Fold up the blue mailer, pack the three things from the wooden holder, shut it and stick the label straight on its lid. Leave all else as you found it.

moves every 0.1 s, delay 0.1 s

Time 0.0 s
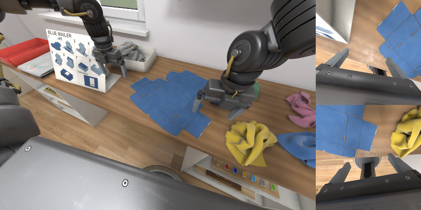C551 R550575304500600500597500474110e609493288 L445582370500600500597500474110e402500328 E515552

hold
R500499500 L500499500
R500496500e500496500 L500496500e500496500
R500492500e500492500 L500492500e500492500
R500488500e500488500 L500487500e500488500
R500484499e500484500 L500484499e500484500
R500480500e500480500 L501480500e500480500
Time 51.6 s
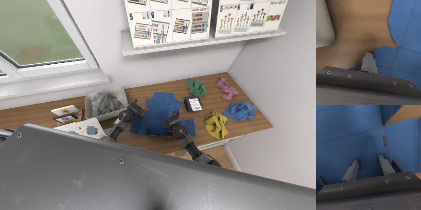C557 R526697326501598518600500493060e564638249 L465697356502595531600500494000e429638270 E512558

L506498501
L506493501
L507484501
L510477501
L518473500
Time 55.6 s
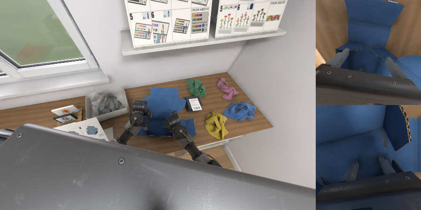C557 R526697326501598518600500494060e564638250 L483679330510599501511498599108e442640266 E512558

L500512500497500500500
L500512501497500500472
L500512502
L500510502
hold
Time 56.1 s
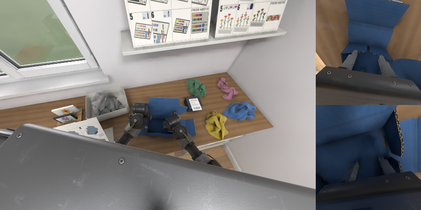C557 R526697326501598518600500494060e564638250 L483681329511599501511498599061e442640263 E512558

hold
L500508503
R501499500500500500460
R501478500501500500460
R502455501502500500460
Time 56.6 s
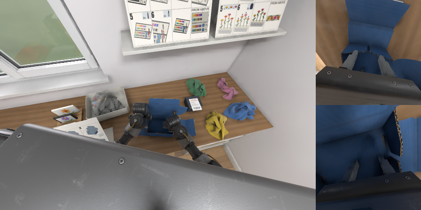C557 R526696325501598518600500494059e564638249 L483681329511599501511498599061e442640263 E512558

R502443502503500500460
R513451502503499500462
R531466503503499500500
R547483503502500500500
R555494502502500500500
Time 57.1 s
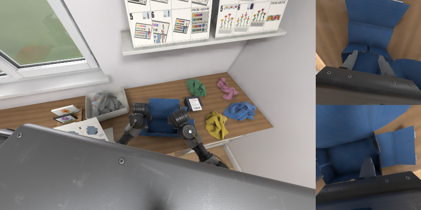C557 R534674325501597524600500495000e571638248 L483681329511599501511498599061e442640263 E512558

R558501504503500500500
R558505505503500499500
R557506507503500499500
R557507509503500499500
R553515509503500499500
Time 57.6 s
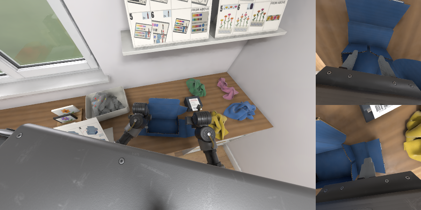C557 R562674327500596529600501495000e571640237 L483682329510599501511498599061e442640263 E512558

R546526508503500499500
R532539505503500499500
R515549503503500499500
R505544502503500499540
R500525502502500499540
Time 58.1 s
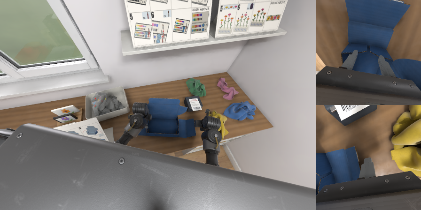C557 R579691329501594533600501495000e562640236 L483681329510599501511498599061e442640263 E512558

R500507502501500499540
R500501502500500500540
R499501501499500500536
hold
R500502502500500500500
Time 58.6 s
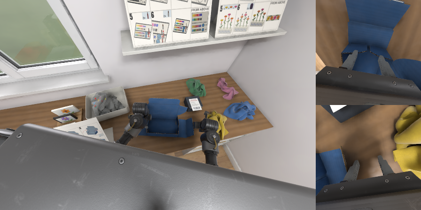C557 R579695329501594534600500495061e562640235 L483682329510599501511498599061e442640263 E512558

hold
R491500502
R476497502501500500500 L500508502
R470491503502500500500
R476483503504500499500
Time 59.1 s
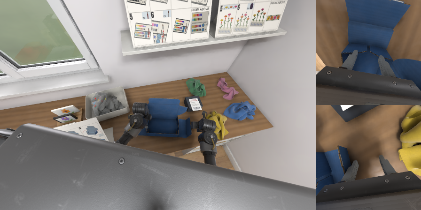C557 R573694329501593536600501496062e562640234 L483682329510599501511498599061e442640263 E512558

R484476503505500499500
R484473502506500500500
R479473503507499500500
R472477504507499500500
R466482504508500500500
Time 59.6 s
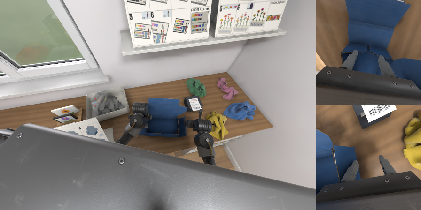C557 R563681330502589545600500496062e567640229 L483681329510599500511498599061e442640263 E512558

R461488504508500500500
R460494504507500500500
R462499504506500500500
R470501504505500500500
hold
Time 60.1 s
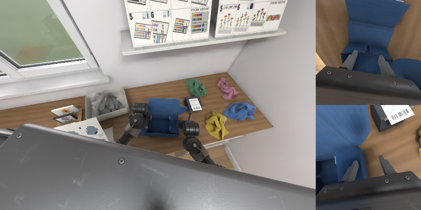C557 R545676330503583556600500495062e581639236 L483682329510599501511498599061e442640263 E512558

R494501502
hold
hold
R490506502502499500500 L499508502
R482510503503499499500
R484517502503500499500 L498508502
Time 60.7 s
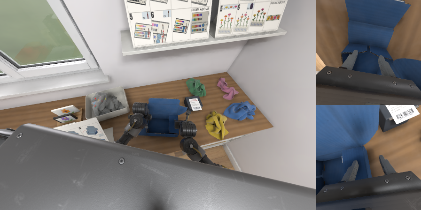C557 R542677331502581558600501495062e580639238 L483682329510599501511498599061e442640263 E512558

R493521502501500500462
R500524501 L498508502
R502524501499500500460
R507527501499500499470
R507523502
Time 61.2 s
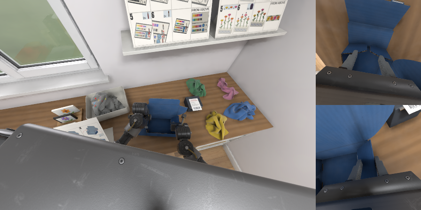C557 R538686331502580560600501496030e576640235 L483682329511599501511498599061e442640263 E512558

R504516501499500500490
R503512501
hold
R501506501499500499497
R501505501499500499497
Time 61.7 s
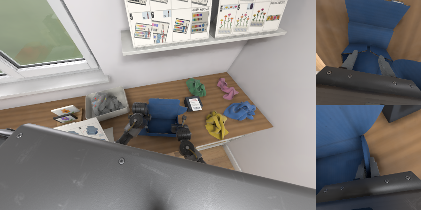C557 R540691331502579561600501495012e576640233 L482682329511599500511498599061e442640263 E512558

hold
R500505501
R500510501
R500516501
R500518501
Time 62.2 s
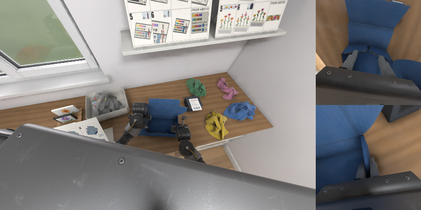C557 R540691331503579561600500495010e575640233 L482682329511599500511498599061e442640263 E512558

R500517501
R500516501
R500514501500499501495
R500512502501499501495
R500511502501499500495
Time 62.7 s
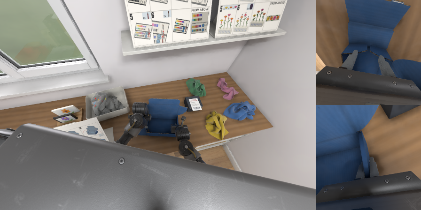C557 R540694331503581559600500495010e575640234 L482682330511599500511498599061e442640264 E512558

hold
hold
hold
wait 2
L500497502
L498487502499502500460
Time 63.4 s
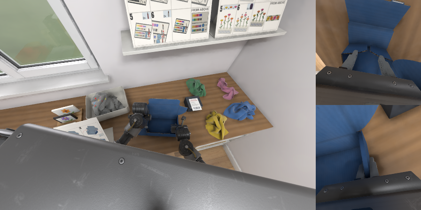C557 R540694331503581559600500495009e574640234 L482682330510599500511499599061e442640264 E512558

L487483504504514501460
L474486505509527502460
L466491505511534504460
L464495506511535505468
L464499508510535506500
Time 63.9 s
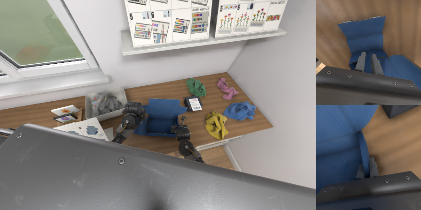C557 R540694331503581559600500495009e575640234 L472675330508599508546489588011e435640261 E512558

L465502509510535507500
L465503508511535508500
L465503508510534509500
L465506508510535510500
L468511508510534511500
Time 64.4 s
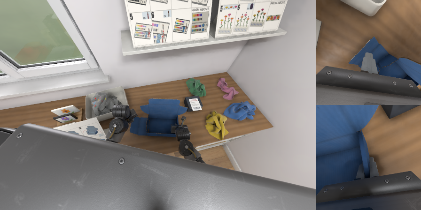C557 R540694331503581559600500495009e575640234 L454675333505597523589486543000e432640250 E512558

L476521506510534513500
L485531504509531513500
L493542503505520509500
L498547502502508504540
L500534502500501501540
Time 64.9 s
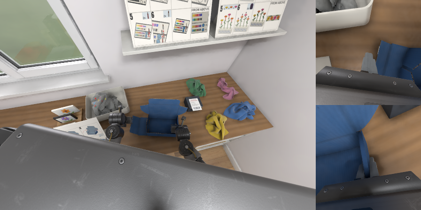C557 R540694331503581559600500495009e575640234 L445689335501594534600500496000e439639240 E512558

L501515501500499500540
L501503501500500499540
L501501501500500500540
L501501502500500500530
hold
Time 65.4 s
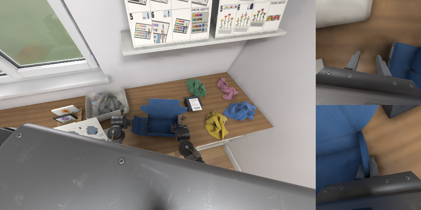C557 R540694331503581559600500495009e575640234 L445695335501594534600500495053e441639239 E512558

hold
L503501502
L517498502502500500500
L529495501505500500500
L528487500508500500500
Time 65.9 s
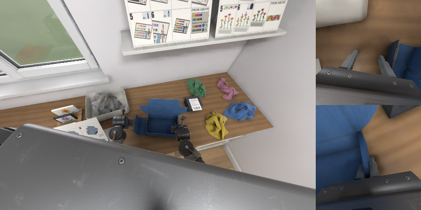C557 R540694331503581559600500495009e575640234 L449694335502593536600500495062e439639239 E512558

L519479500509500500500
L516473501511500499500
L520473501512500499500
L527475501512501499500
L533478500511501499500
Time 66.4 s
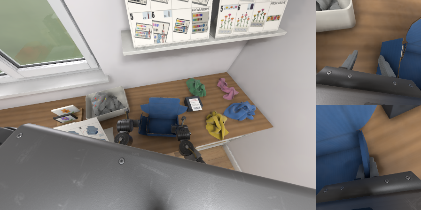C557 R540694331503581559600500495009e575640234 L459682334502585553600500496061e427638238 E512558

L537485500509500499500
L540492500508500500500
L540497501506500500500
L538501501504500500500
L533506501503501500500
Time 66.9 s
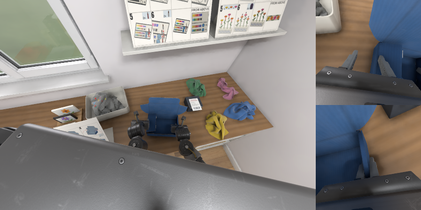C557 R540694331503581559600500495009e575640234 L477676333503576565600500496061e439638236 E512558

L528511501502501500500
R500511502 L516517501499501500500
L506522502496500500462
L499525502493500501500
L498524502492500501460
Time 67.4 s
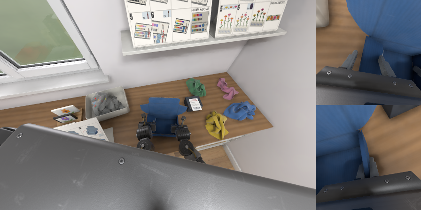C557 R540694331503581559600500495009e575640234 L486683333503576565600500496062e446638237 E512558

L494526501493500501500
R500511502502499500531 L491531501
L488530501496500505460
L489514505499499504460
L490509504499499504490
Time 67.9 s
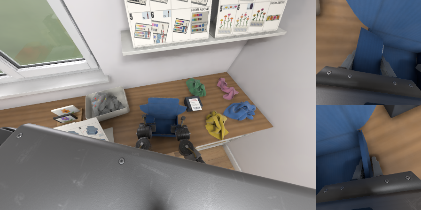C557 R539694331502581558600501496029e574640234 L486690333506579561600497495063e445639238 E512558

L490509504499499504490
L490509504499499504490
R504510503503500498500 L490510504
R507510503503500492500 L490515504
R509511503503500487500 L490521504
R509511503503500489500 L489525504
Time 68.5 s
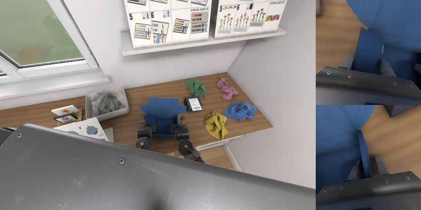C557 R539695331505582558600497496040e573640236 L486690333506579561600497495063e445639239 E512558

L489527504
hold
R504509503 L489520504
R503500502505500501500
R501489501508499505500
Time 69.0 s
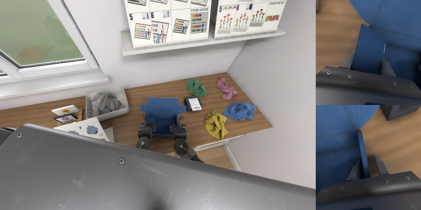C556 R540695332511581557599489496040e572640239 L486693334505580560600497495063e445639240 E512558

R500476496513499507500e520500476
R497466493518499508500
R498461489518499505500
R501460489516498502508
R507463498508490500500
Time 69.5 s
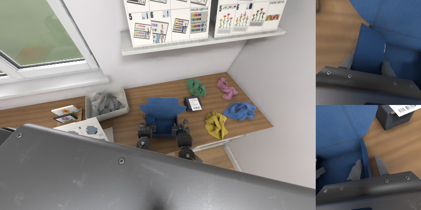C557 R540682327503568573600500496040e579639228 L486693333504581559600498496062e445639240 E512558

R511469508501481499500
R514473519498476499500e582473530
R513477523498474499500e588461547
R513479525498474499500
R514480525498473499500
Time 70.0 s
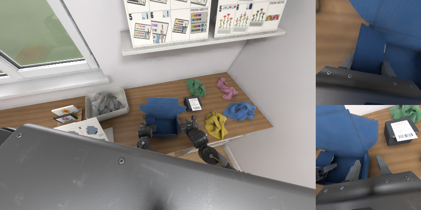C557 R545666330480564575597500526048e608630235 L485693333504581559600499496062e445639240 E512558

R513479526499473500500
R513480525499474501500
R509487518499482501500
hold
hold
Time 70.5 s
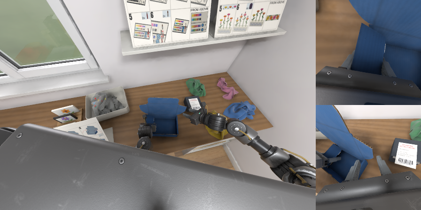C557 R552656340452564560578500562048e629612253 L485693333503581558600499496062e445639240 E512558

R498500504
hold
hold
hold
R497501505
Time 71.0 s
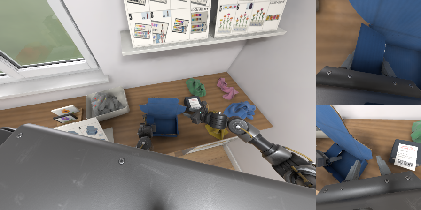C557 R552656340451564559577500563048e630611254 L485693333503581558600499496062e445639240 E512558

R496502506
hold
hold
hold
R485514516499499500500 L495514503
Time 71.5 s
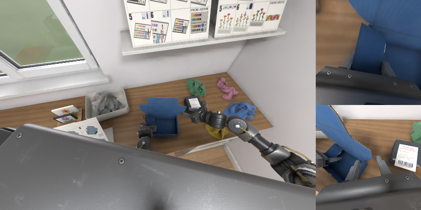C557 R552656341451564560577500563048e629611255 L485693333503581558600499496062e445639240 E512558

R473526526499500499500 L500512502
R470526522500509499500 L501511501
R478516508500519499500
R489508497500526500500
R495504494500528500500
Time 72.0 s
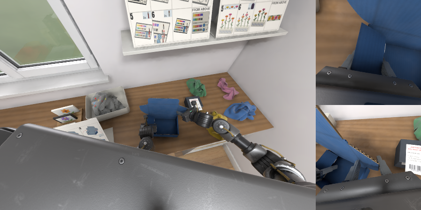C557 R543664347462564566586500550049e618620257 L487693332501582558600501496062e448639239 E512558

R496504495500528500500
R494505496500527500500
R490507496500524500500
R488508495499521500500
R488507497500515500500
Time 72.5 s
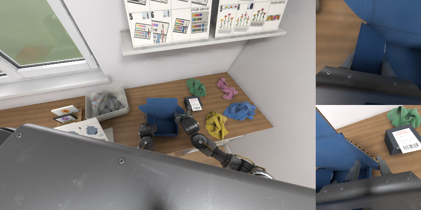C557 R540666345494564576600500508049e599632250 L486693332501582558600502496062e448639240 E512558

R491505497500509500500
R508500486e501500496
R521498473499502500492e519498484
R513512467493501500500e511501482
R492530470488501500500e491505487
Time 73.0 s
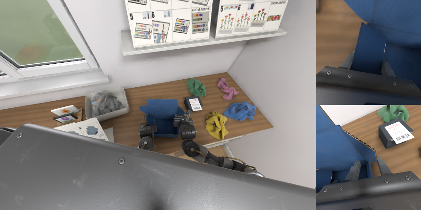C557 R543667336502565576600500497048e593634249 L487693332502582557600502495062e448639240 E512558

R484544484485500500500e484506491 L499509502
R489551496485500500500
R497543502489500501500
R501530502495500501460
R501516502
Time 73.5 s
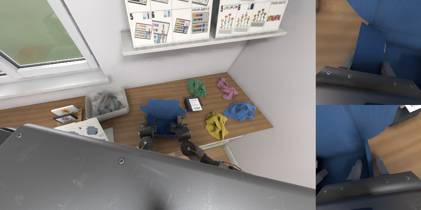C557 R538687330502580561600500497033e588637243 L487693332502582557600501495062e448639240 E512558

R500508502
hold
hold
L500504502504500498522
L500500501504500498528
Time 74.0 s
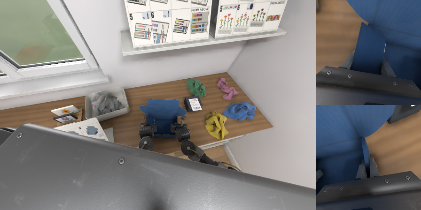C557 R539689331503580560600499496009e586637242 L487694332501582557600502495062e448639240 E512558

L500499501
hold
hold
L499499501503500499500
L495481500505500499500
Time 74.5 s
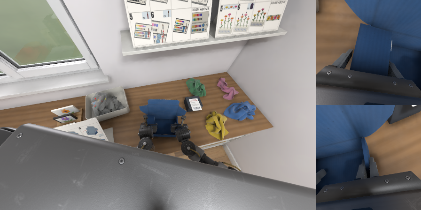C557 R539689331503580560600499496009e586637242 L487693332502581559600501495090e447639239 E512558

L490461499507500499500
L484450500508500499500
R499503500499500500500 L478450500508499500500
L473453502508499500500
L472458502508500500500
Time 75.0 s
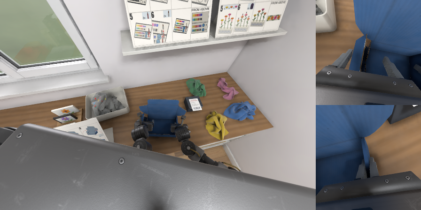C557 R538689331502580560600500496009e586637241 L480673331503574567600500495090e444638233 E512558

L480473503
L492490502
L499498501501499500500
hold
L500500500
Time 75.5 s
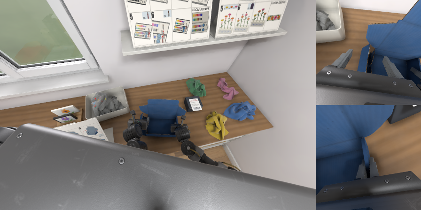C557 R538689331502580560600500496009e586637241 L473663331503570572600500495090e441637230 E512558

hold
hold
L476502504496500500472e479502509
L455506506493500501500e455502516
L449520508491500501500e432498519
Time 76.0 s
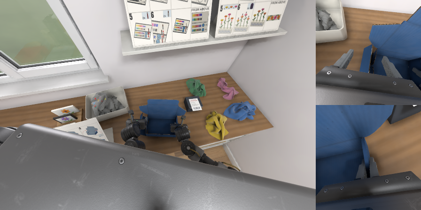C557 R538689331502580561600500496009e585637242 L467664332503572570600500496077e438637231 E512558

L460536506491500500500
L475550503490499500500
L489552499491499500500
L504529498496500500500
L515502498502500500500
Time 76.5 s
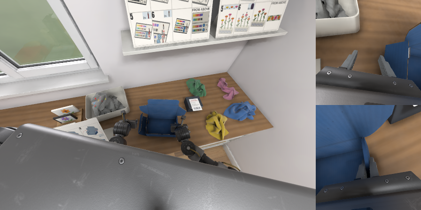C557 R539689331503580560600500496009e587637241 L454683334501581558600500497062e412635239 E512558

L525484499508500499500
L531481499512500499500
L536485499511500500500
L539491499509500500500
L539496499506501500500
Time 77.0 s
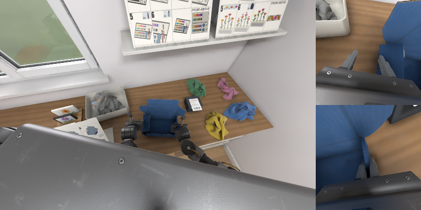C557 R539689331502580560600500496009e586637241 L467677333502572570600500497062e423637236 E512558

L536499499
L523501499
L510501500500500500500
hold
hold
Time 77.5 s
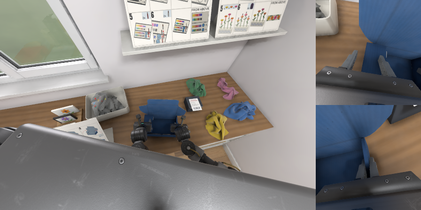C557 R538689331502580560600500496009e586637241 L479676333503568573600500496062e436638235 E512558

hold
hold
L500500500
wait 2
L500503500499500493500
L500505500498500485500
